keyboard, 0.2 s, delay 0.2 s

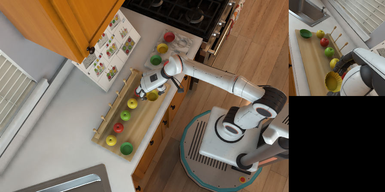R -69 1359 519, -4 100 -2, -98 -4 -20, 61, tips 21 25 176, 33 107 178, 9 107 177, -14 60 80, -31 60 72. Base. Camera 1460, -8 93 35, 100 8 0

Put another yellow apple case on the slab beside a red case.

> d22 w42 x15
